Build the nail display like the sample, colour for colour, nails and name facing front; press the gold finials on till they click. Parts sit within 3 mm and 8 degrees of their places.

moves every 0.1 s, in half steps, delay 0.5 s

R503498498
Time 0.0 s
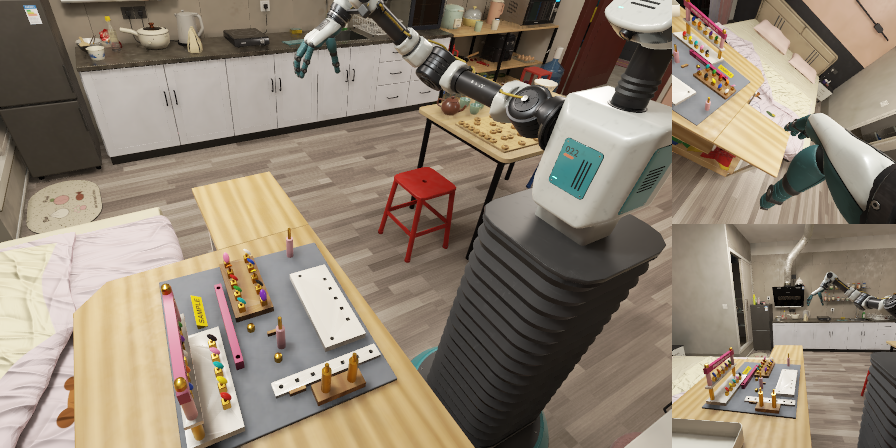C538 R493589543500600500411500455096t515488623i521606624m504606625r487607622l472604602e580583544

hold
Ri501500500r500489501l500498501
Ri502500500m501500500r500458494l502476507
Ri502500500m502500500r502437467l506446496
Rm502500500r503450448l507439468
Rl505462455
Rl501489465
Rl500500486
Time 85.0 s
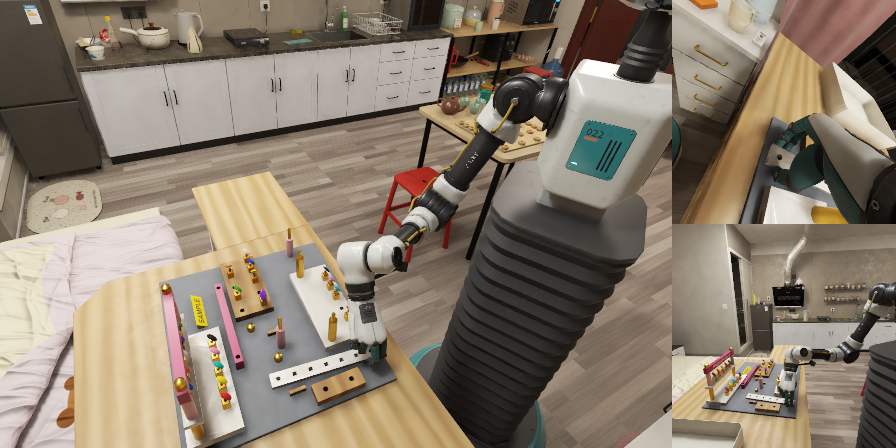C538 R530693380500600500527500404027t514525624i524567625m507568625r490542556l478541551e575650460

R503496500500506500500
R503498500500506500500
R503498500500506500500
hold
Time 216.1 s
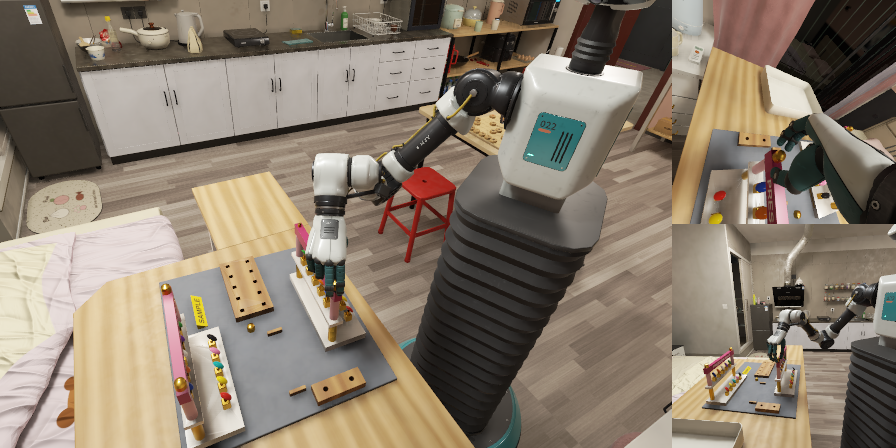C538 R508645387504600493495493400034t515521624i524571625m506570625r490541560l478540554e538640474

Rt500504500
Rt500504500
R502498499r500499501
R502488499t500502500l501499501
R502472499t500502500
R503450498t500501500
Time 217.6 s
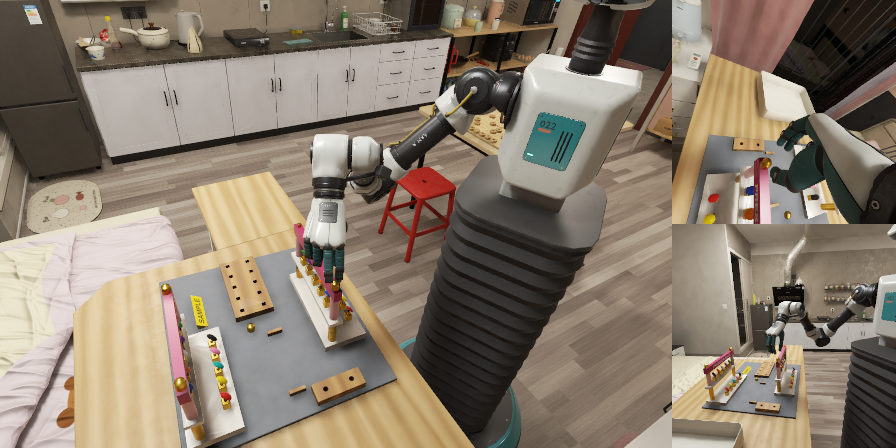C538 R506635386503600493495493400032t515523624i524570625m507570625r490540566l479539560e533636469

R450592437504494505500
R461588451502494506500
R474580467
R486564483
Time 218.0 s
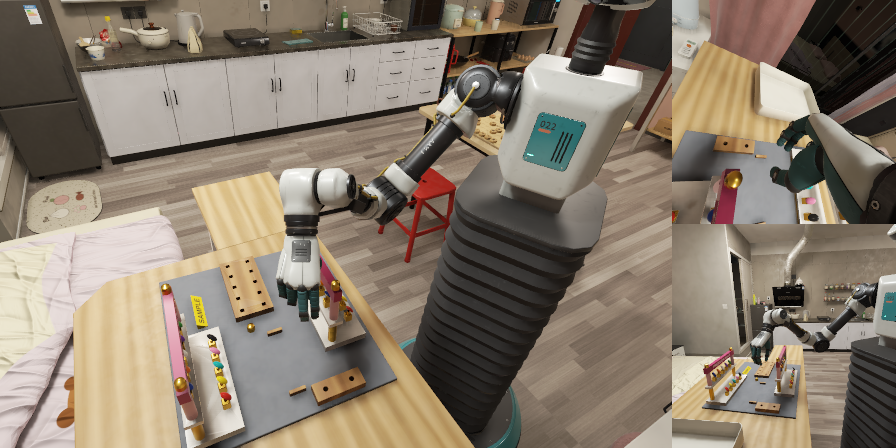C538 R494648370503600497502497400032t515523624i524570625m507570625r490540566l479539560e538637448

R495544494500500503500
R500522500
hold
hold
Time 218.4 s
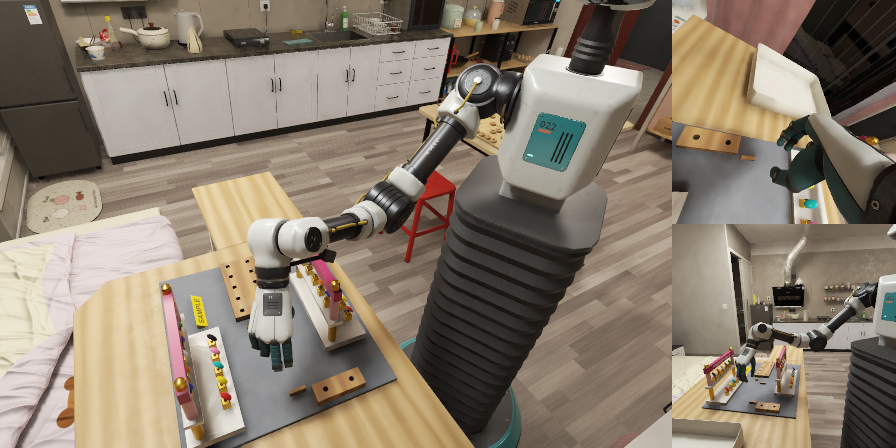C538 R483666358502600500506500400032t515523624i524570625m507570625r490540566l479539560e538630433

hold
B500500499
B502503491
B506507476
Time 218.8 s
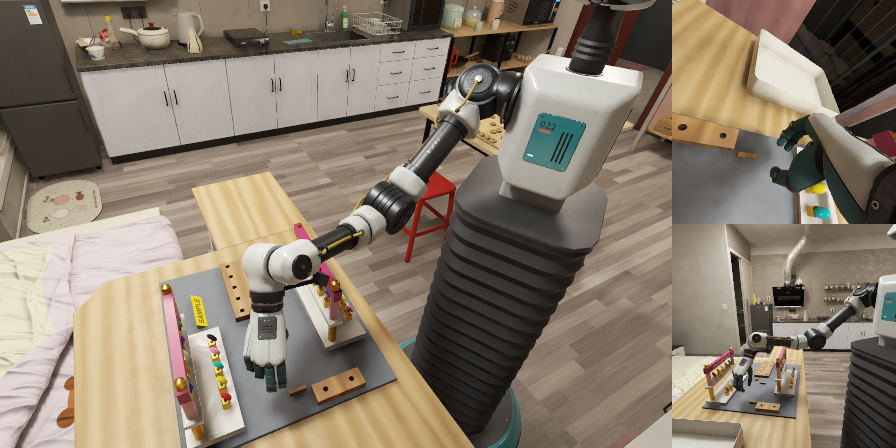C538 R481677355501600500507500400032t515523624i524570625m507570625r490540566l479539560e538627429

B511511459
B515515445
B517518436
B518519431
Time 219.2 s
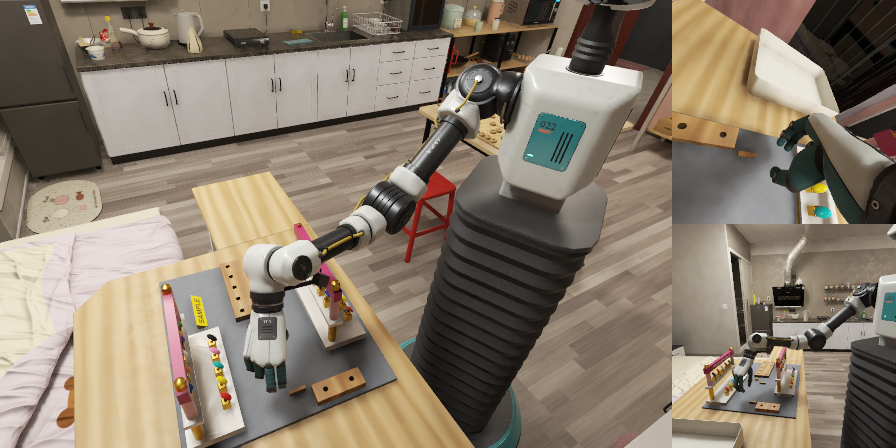C538 R481677356500600500507500400032t515523624i524570625m507570625r490540566l479539560e538628430

B518519431
B517517437
B514514447
B510510461
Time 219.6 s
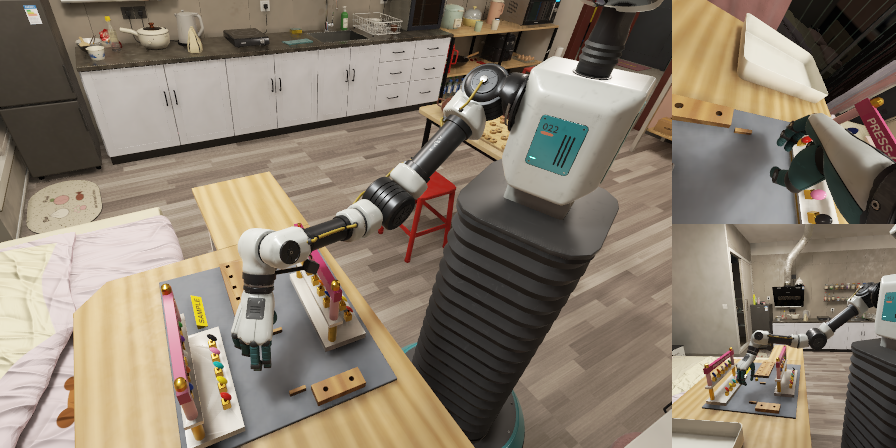C538 R472677368500600500494500400032t515523624i524570625m507570625r490540566l479539560e538628433

B505506479
hold
hold
hold
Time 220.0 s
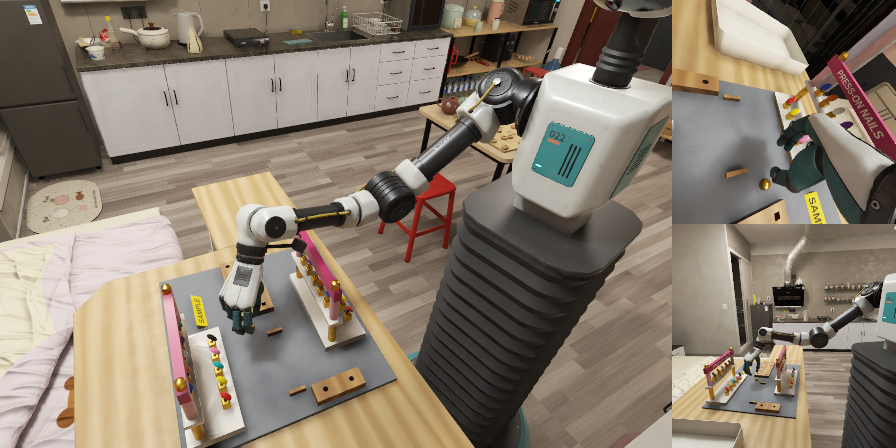C538 R462677388500600500475500403032t515523624i524570625m507570625r490540566l479539560e539628440

hold
hold
R502504496
R502512496
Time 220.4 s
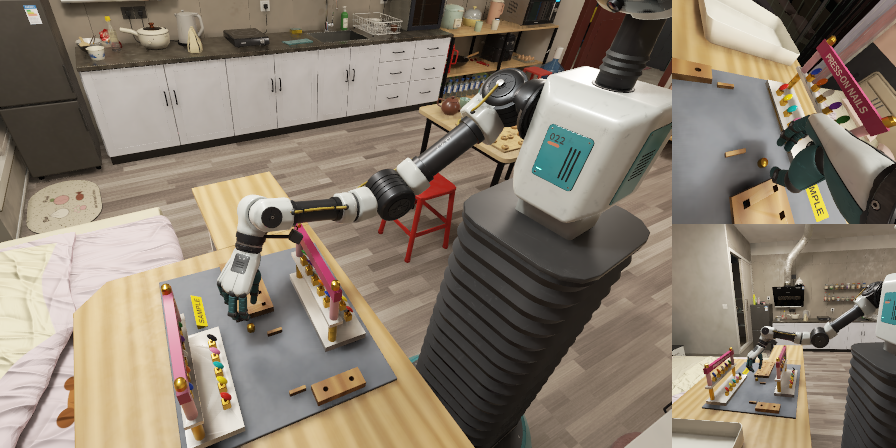C538 R459677395500600500469500405032t515523624i524570625m507570625r490540566l479539560e540628443

R503526498
R503534498
R503532500
R503520500
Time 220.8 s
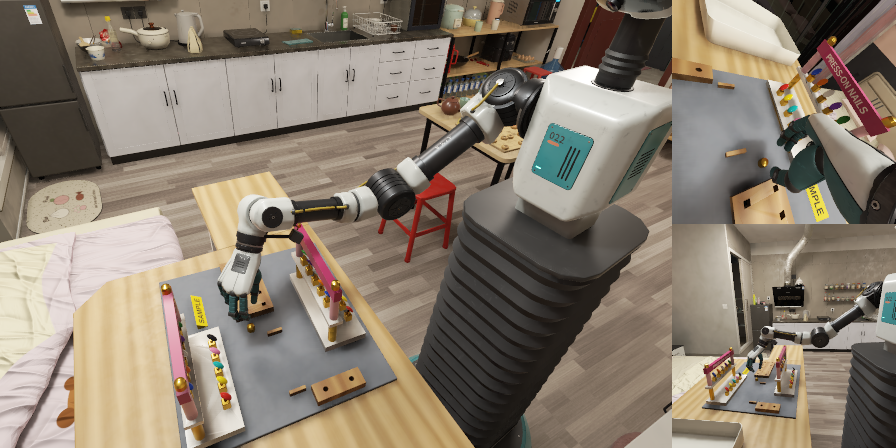C538 R460677395500600500470500405032t515523624i524570625m507570625r490540566l479539560e540628443

R503508500
R504500499
hold
hold
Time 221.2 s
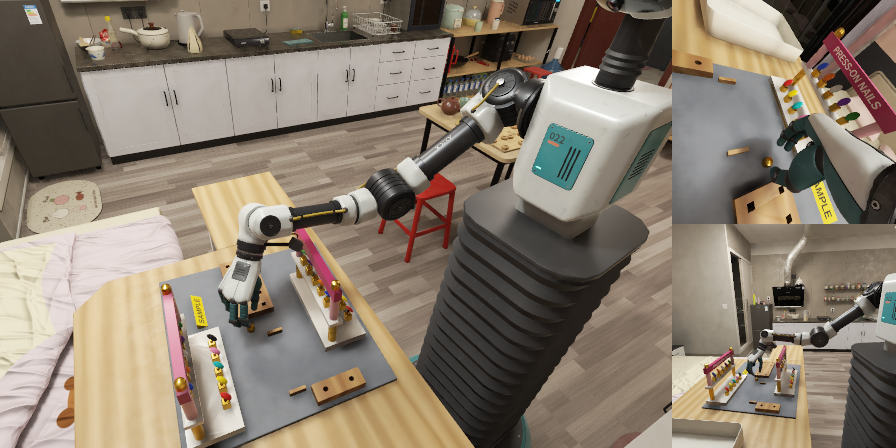C538 R459683394500600500470500405032t515523624i524570625m507570625r490540566l479539560e540627442

hold
hold
hold
R504496502
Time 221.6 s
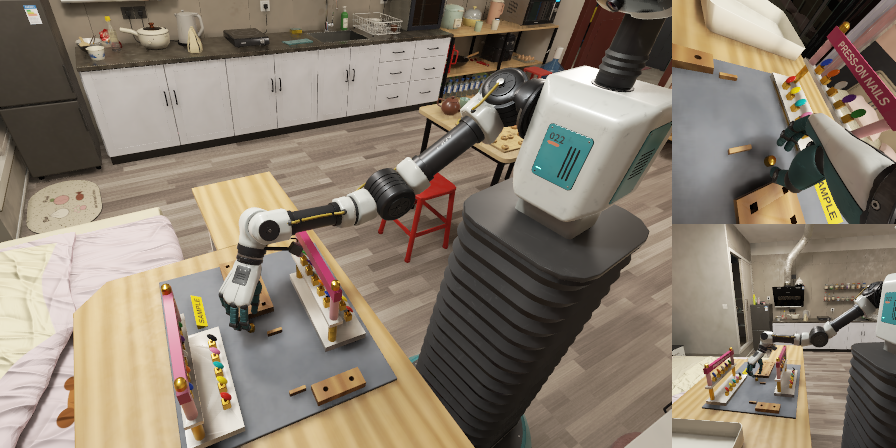C538 R459685394500600500470500405032t515523624i524570625m507570625r490540566l479539560e539626441

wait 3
R503504500501502502500
R501512502
R503524500
R503528500
R503526500
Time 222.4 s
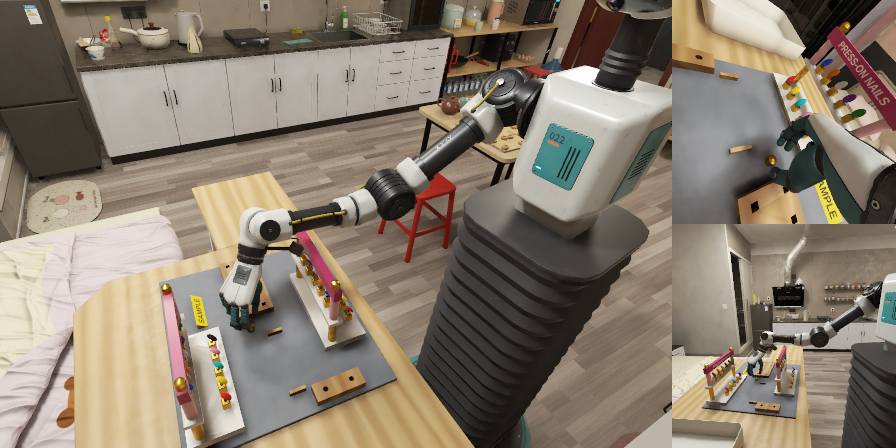C538 R459685395500600500470500405032t515523624i524570625m507570625r490540566l479539560e540627442

R502518499t500505500i500496500m500495500
R502508499
R504502499t500505500i500496500m500495500
Rt500504500i500496500m500495500
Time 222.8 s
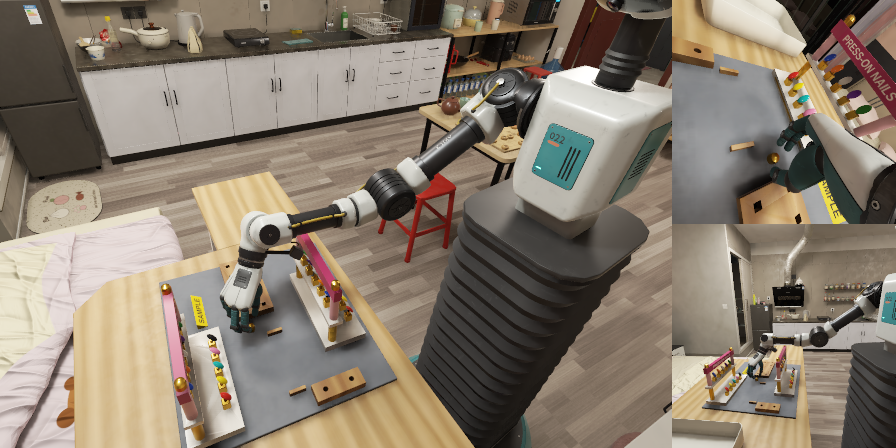C538 R459688395500600500469500405032t515523624i524570625m507570625r490540566l479539560e540627441

Rt500504500i500496500m500495500
Rt500504500i500496500m500495500
Rt500504500i500496500m500495500
Rt500504500i500496500m500495500
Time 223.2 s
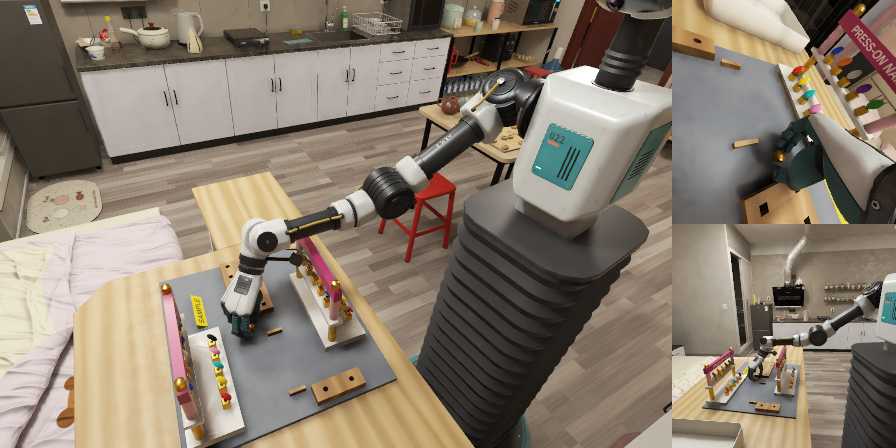C538 R459693395500600500469500405024t515527624i524567625m507566625r490540566l479539560e538624440

Rt499500500i500495500m500501500
Rt500505499i499499500m500498499
R503490500t500510497i499498499m499496498r500501498l500501498
R503476500t501511497m499495498r500500497l500500497
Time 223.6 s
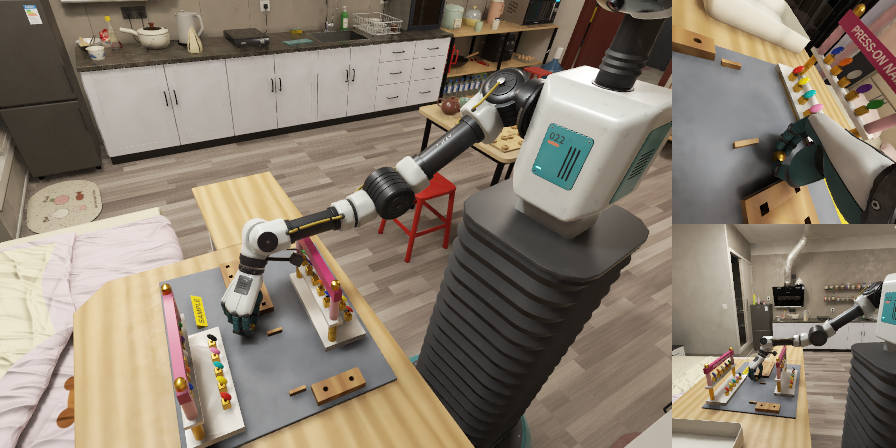C538 R459693395500600500469500405015t516532625i524562625m507560625r490540566l479539560e538625440

R503452500i499496498l501500497
R503424500t501510497i499494498m500494498r500500497l501500497
R508400507500498500500r500500497
R517388518500496500500t501511497l500500498
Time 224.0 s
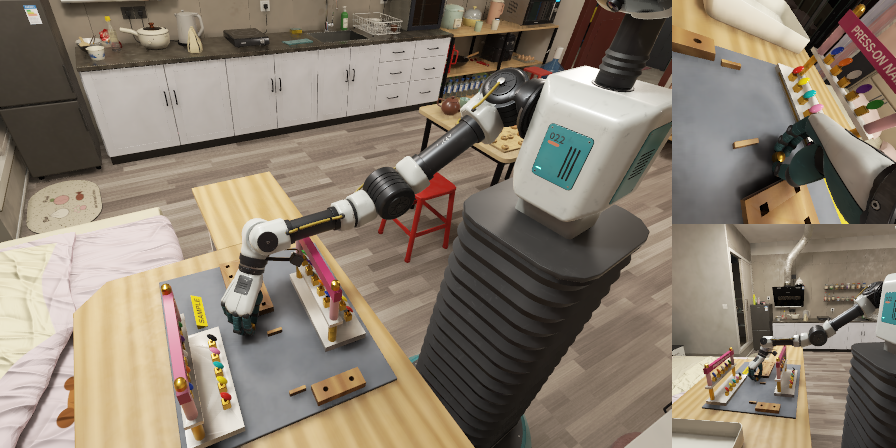C538 R459693395500600500469500405013t515532625i524560626m507559625r490540566l479539560e538625440

R528386539500492500500t501512496i499494498m500494497r500500497l500500498
R541388564500488500500t501513496i499493498m500493497l500500498
R554392587500484497500r499500497l500501498
R566388606500482497500r499501498l500501498
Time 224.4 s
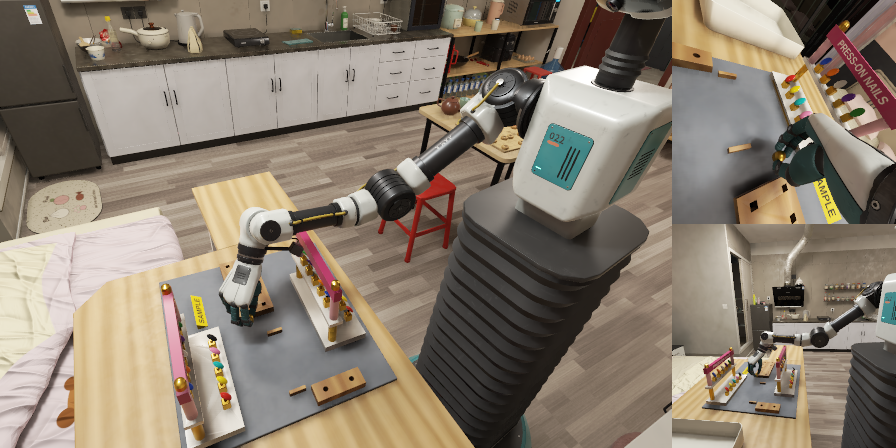C538 R459683395499600500469500405011t515533624i524561625m506559625r491540562l479539556e540627442

R574390615500480500500
R572404609500480500500
R567422600500480497500r500501499l500501499
R554448580500484497500
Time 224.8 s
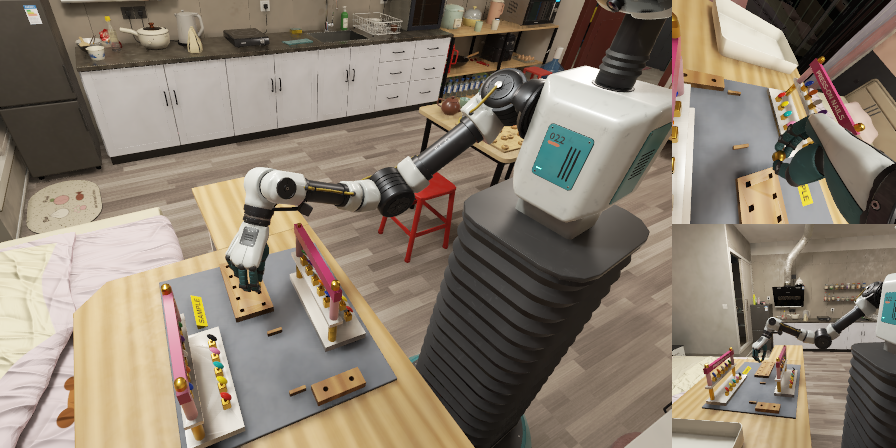C538 R465661404499600500475500403011t515534624i524561625m506558625r491540559l479539553e542632451

R542472559500488497500
R526496533r500501499
R511508514
R501510502499498498500
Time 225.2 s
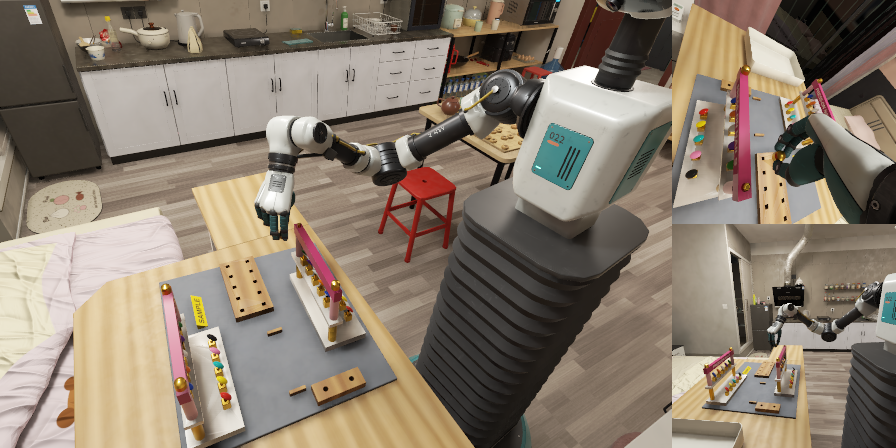C538 R477643423498600500486500401011t515534624i524560625m507558625r490541558l479540552e542629481

R499504498
hold
hold
hold
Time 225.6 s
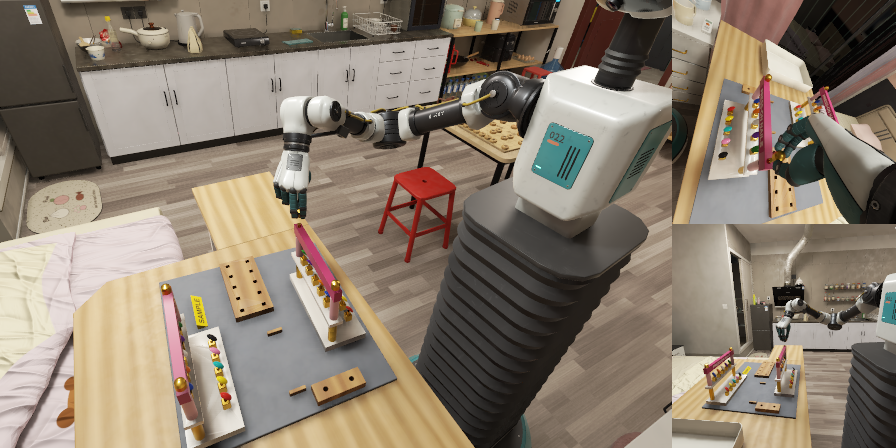C538 R486637436499600501494501400011t515534624i524560625m507558625r490542556l478541551e544616506

R502498499
R500502497500500497500
R499506496499500493500
R498508494499500493500
R498508497499500496500
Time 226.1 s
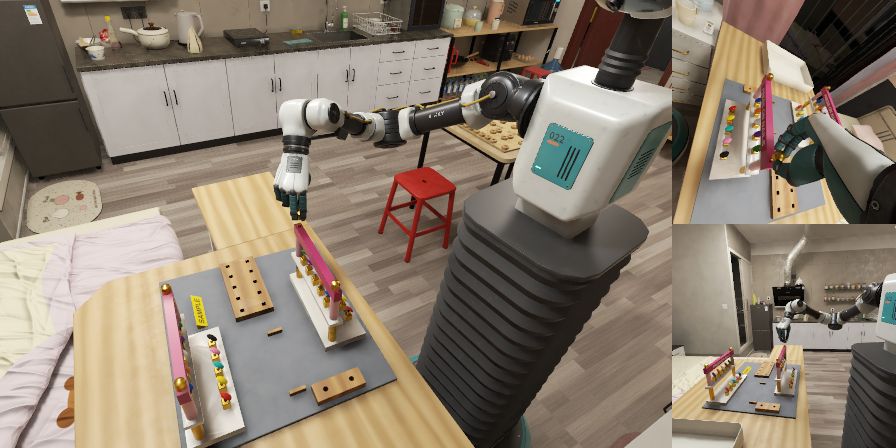C538 R486639436499600500495500400011t515534624i524560625m507558625r490542556l478541551e545615507

R500508497
R502506499
hold
R502502499
R502504499t502513496i498493498r500501499
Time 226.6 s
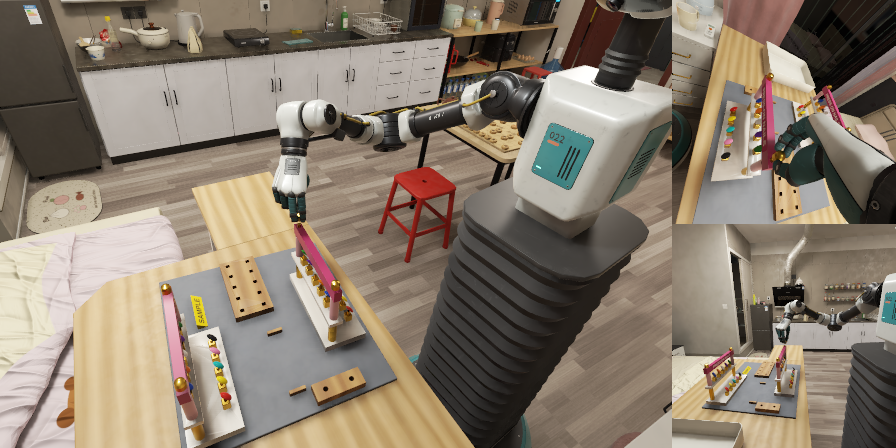C538 R486640436503600500495500400011t515534624i524560625m507558625r490542556l478541551e544617504

R502508499
R502506499
R503506498
R503506498
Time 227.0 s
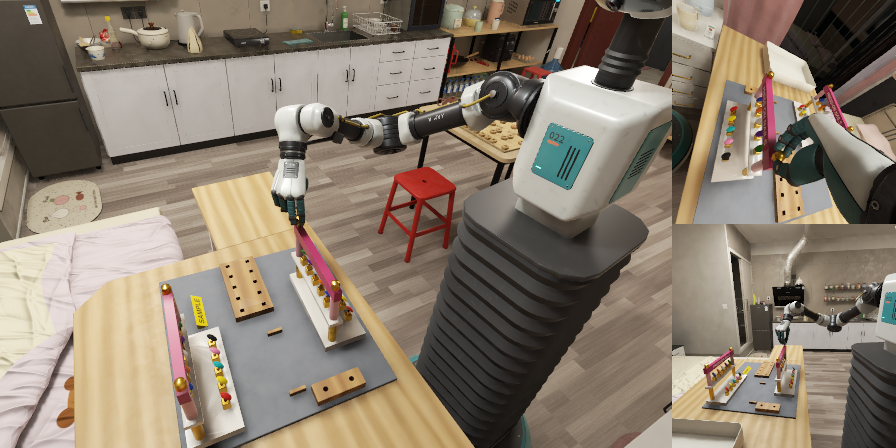C538 R485642436504600499495499400011t515534624i524560625m507558625r490542556l478541551e544618503

R503508498
R502508499
R503506500
hold
